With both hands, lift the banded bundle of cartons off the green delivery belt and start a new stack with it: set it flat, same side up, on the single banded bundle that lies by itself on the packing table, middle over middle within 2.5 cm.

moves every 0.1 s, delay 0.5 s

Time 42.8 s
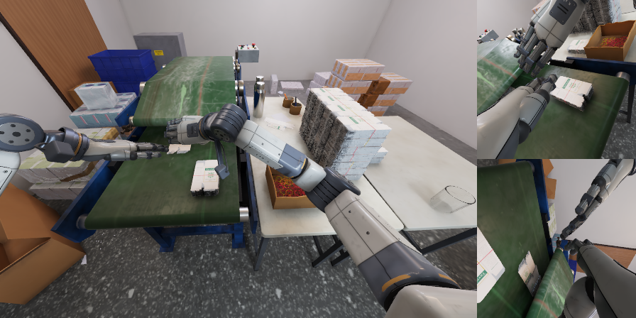C544 R466579352498566575400500497096t515464606i521630607m504630608r487631605l469624585e547572298 L430585321513599492446501416030t556396574i527356597m505346602r482355597l460377585e389570250

R500525500e501523499 L500525500e500521498
R500521500e501521500 L500521499e500520500
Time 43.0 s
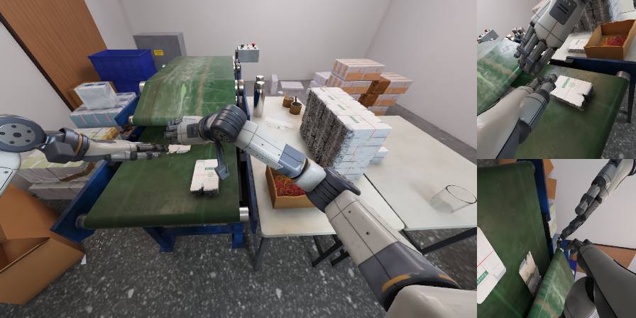C544 R466579352498566575400500497096t515464606i521630607m504630608r487631605l469624585e547571298 L430585321513599492446501416030t556396574i527356597m505346602r482355597l460377585e389569250

R500520500e500521500 L500520499e500521501
R500521500e500521500 L500520500e500521501
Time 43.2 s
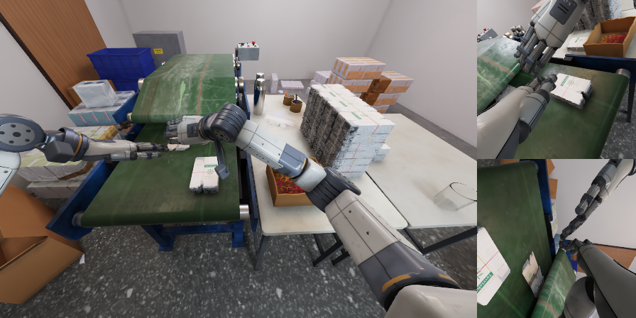C544 R466579352498566575400500497096t515464606i521630607m504630608r487631605l469624585e547571298 L430585321513599492446501416030t556396574i527356597m505346602r482355597l460377585e389569250

R500521500e500521500 L500521500e500521501
R500521500e500522500 L500521500e500521501
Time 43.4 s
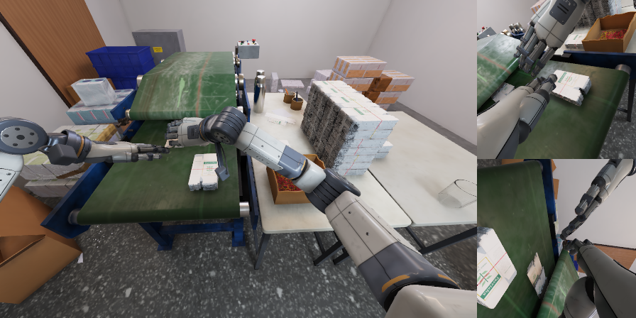C544 R466580352498566575400500497096t515464606i521630607m504630608r487631605l469624585e548572298 L430587321513599492446501416030t556396574i527356597m505346602r482355597l460377585e389569250

R500521500e500522500 L500521500e500521501
R500522500e500522500 L500522500e500522501
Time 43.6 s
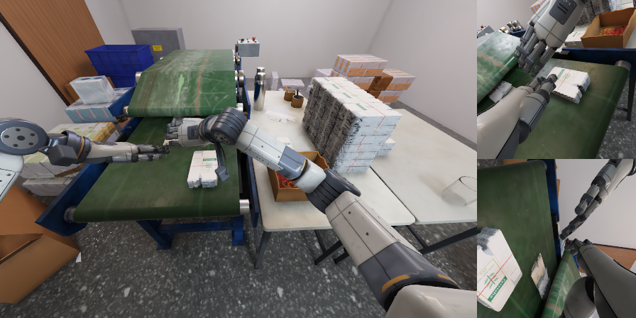C544 R466580352498566575400500497096t515464606i521630607m504630608r487631605l469624585e548572298 L430587320513599492446501416030t556396574i527356597m505346602r482355597l460377585e389569249

R500523500e501523500 L500524500e500523500
R500521500e501522500 L500522500e500522501
